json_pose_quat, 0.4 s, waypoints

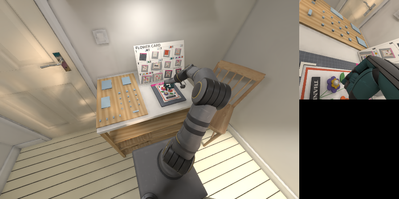R 484 -155 54, 2 2 -100, 66 75 3, 0, tips 18 37 68, 15 40 105, 5 36 62. Base. Head -18 50. Camera 13 134 578, 61 -20 -77, -31 -95 0
{"arm": {"position": [0.484, -0.155, 0.054], "rotation": [0.007, 0.355, 0.935, 0.015], "gripper": 0.000, "thumb": [0.018, 0.037, 0.068], "index": [0.015, 0.040, 0.105], "middle": [0.005, 0.036, 0.062]}, "base": [0.000, 0.000, 0.000], "head": [-0.313, 0.873]}

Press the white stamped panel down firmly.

{"arm": {"position": [0.495, -0.166, 0.049], "rotation": [0.011, 0.520, 0.854, 0.018], "thumb": [0.018, 0.038, 0.068]}, "head": [-0.311, 0.873]}
